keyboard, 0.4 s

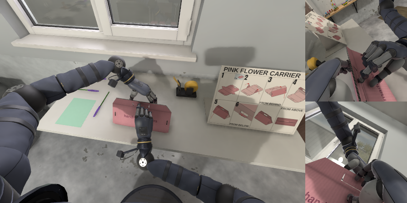R -61 494 361, -8 22 97, -1 -98 22, 20, tips 16 23 124, 15 74 125, 7 43 74, -10 40 66, -22 39 59. L -52 496 393, -2 98 -18, -99 1 15, 96, tips 13 11 122, 20 -105 124, 4 -106 125, -12 -107 122, -28 -104 102. Base. Head 8 50. Camera 1365, 0 77 64, 100 0 0

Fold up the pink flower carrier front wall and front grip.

R> a1 r3 s2 z26 thumb 0 -7 -1 index 1 4 0 L> d2 r4 w8 x11 index 0 3 1
